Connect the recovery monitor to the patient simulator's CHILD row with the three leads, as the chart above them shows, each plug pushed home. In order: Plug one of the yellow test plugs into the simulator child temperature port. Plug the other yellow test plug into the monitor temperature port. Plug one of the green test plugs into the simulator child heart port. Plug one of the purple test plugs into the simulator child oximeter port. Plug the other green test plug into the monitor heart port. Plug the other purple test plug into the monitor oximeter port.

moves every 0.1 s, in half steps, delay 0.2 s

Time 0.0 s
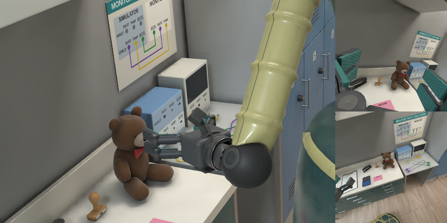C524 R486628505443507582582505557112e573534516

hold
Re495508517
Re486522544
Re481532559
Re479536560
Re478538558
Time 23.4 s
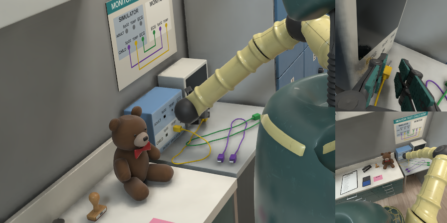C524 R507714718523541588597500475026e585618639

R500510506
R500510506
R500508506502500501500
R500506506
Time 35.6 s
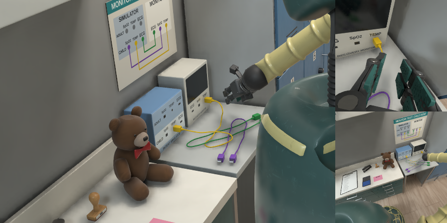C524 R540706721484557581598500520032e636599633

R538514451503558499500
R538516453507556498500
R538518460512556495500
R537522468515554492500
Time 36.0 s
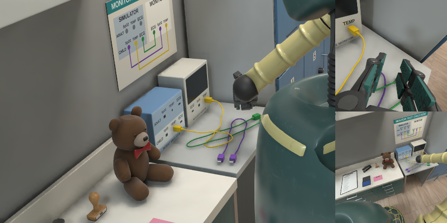C524 R549709710518555582598500479032e626599635

R531522476516546490500
R522518484516538490500
R516514490513528493500
R508510494508518494500
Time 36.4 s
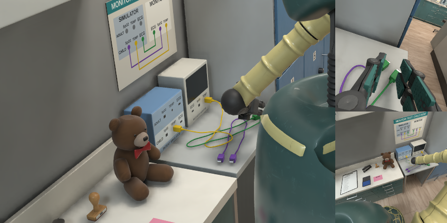C524 R556713705544546577587500450032e613605638

hold
R500500500503504499500
hold
R500500500500500500500
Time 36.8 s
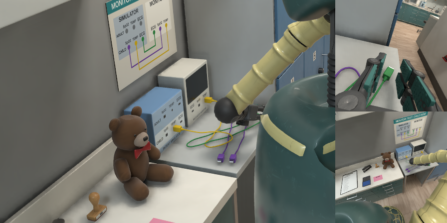C524 R557714704554540574581500441032e609607638

hold
R502504501
R504508501
R503510503
R503510503
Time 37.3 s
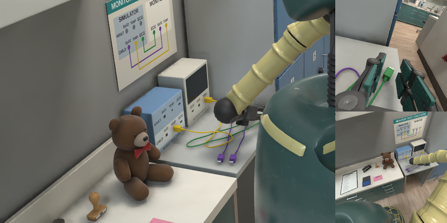C524 R558715704555540574580500441032e609608639

R503510503
R503508503
R503508503
R503508503
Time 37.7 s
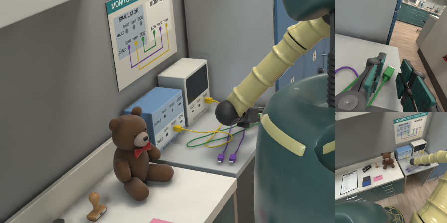C524 R559717705555540574580500441032e609609639

R503510503
R503508505
R503508505
R503508505
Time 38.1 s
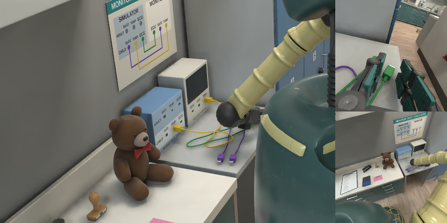C524 R560720706555540574580500440032e609611640

R503510503
R503508503
R503508505
R505512506
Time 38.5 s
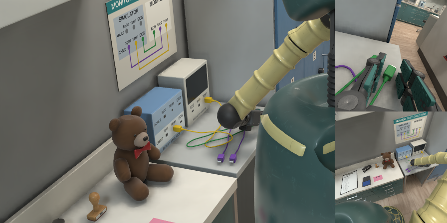C524 R560721707555540574580500440032e609612640

R500500500
hold
hold
hold
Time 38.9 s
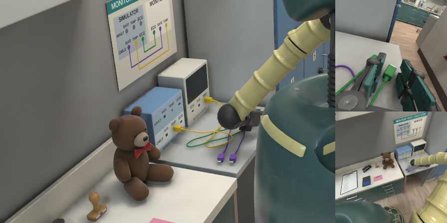C524 R560721707555540574580500441032e609612640

hold
hold
R500500500498500499490
R500500500498500499490
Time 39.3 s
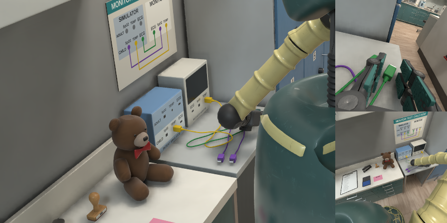C524 R560721707554540574580500441032e609612640

R501500498500500500468
hold
hold
hold
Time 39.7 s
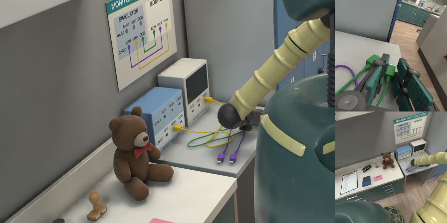C524 R561721707554540574580500441018e609612640

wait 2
R498494499
R497488497
R494476494497496501500
R488468490494490505500
R482464490492482506500
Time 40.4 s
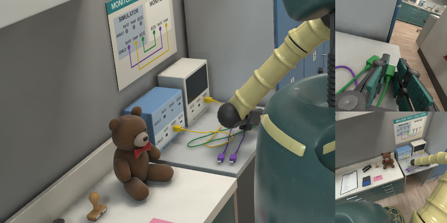C524 R560720707554541574581499441018e610610639

R474464490487474507500
R462468488483462507500
R452474487483454507500
R446480485487450507500
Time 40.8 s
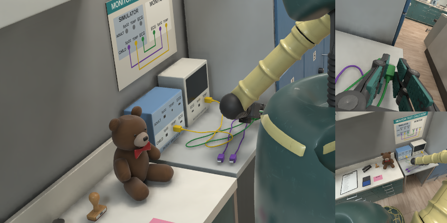C524 R555712705540549578589499455018e619602636

R440484485491448503500
R434486483493446502500
R430488482496444501500
R430492484499444502500
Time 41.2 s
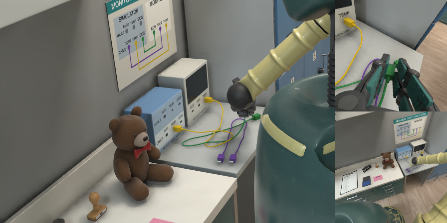C524 R543708702508557582600499491018e628597634

R428496483499444502500
R428500483499444502500e521504498
R428502483499444502500e516510501
R429504486503444503500e519524506
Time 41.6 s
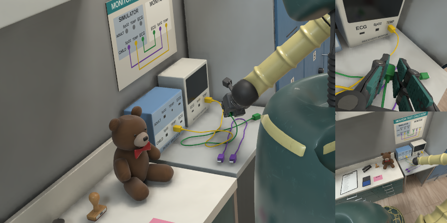C524 R527707699475558578595499531018e632597633

R429506486505446506500
R434510490507446511500
R440514492510448514500
R451516495512454514500
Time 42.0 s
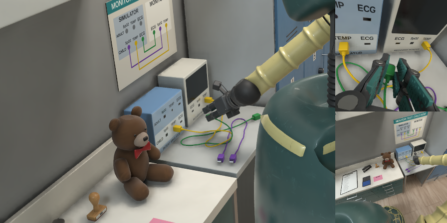C524 R510708695441554561572500569018e636605635

R463516497510464516500
R475512499508474513500
R487508502505484510500
R496504501503492505500
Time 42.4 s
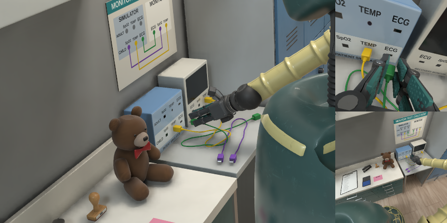C524 R501711695424545547552500585018e645625638

hold
hold
R498500499
hold
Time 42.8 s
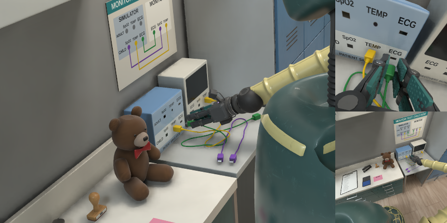C524 R500711695420541543547500588018e648630638

hold
R497498501
R494498505500498500500
R492498506500496500500
R491500508500496500500
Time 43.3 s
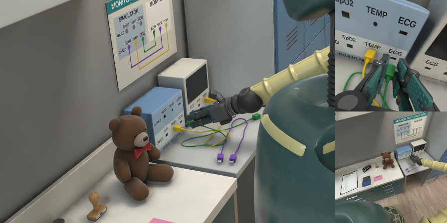C524 R500711695420541543547500588018e647631638

R491498508500496500500
R490498505502496501500
R491498503
R490500505
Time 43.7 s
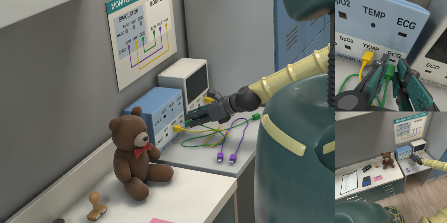C524 R498711697418541540544500590018e646632639

R488500505
R488498505
R488498505
R488498505
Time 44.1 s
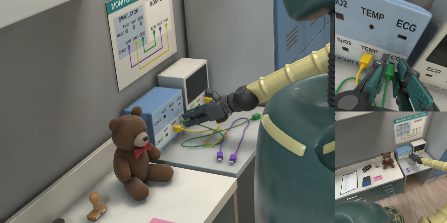C524 R496711698418541540544500590018e644633640

R487498507
R485498508
R482500509
R482500509501500503500
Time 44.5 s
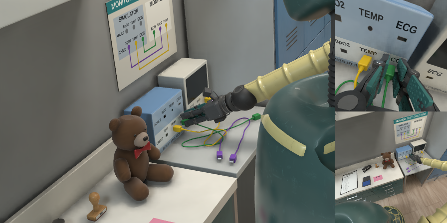C524 R495711699418542540544500590018e642632640

R481498509
R477498512
R496502501500500500500
hold
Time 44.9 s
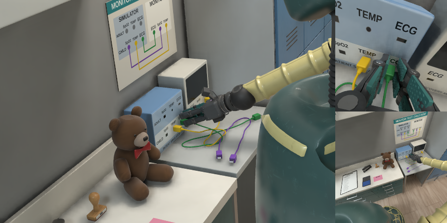C524 R494711700418542540544500590018e641631640

hold
R494500500
R494500500
R496500501
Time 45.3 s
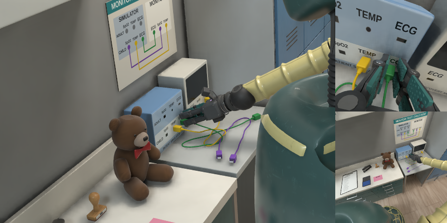C524 R494711700418542540544500590018e641632640

hold
R498500499501500503500
R501498496
R503498497
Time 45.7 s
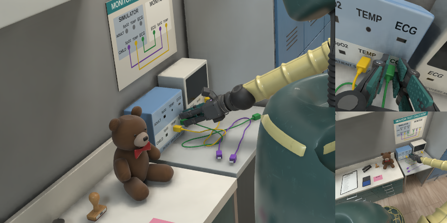C524 R494711700418542540544500590018e642633640

hold
hold
R501498498
hold
R501498498
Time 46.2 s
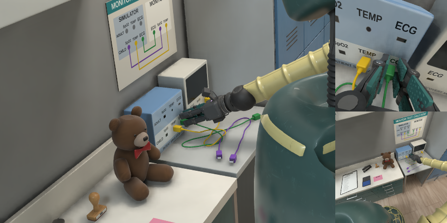C524 R494711699418541540544500590018e643634640

hold
R501498498
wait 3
R501498498500500500515
R501498498500500500513
hold
hold
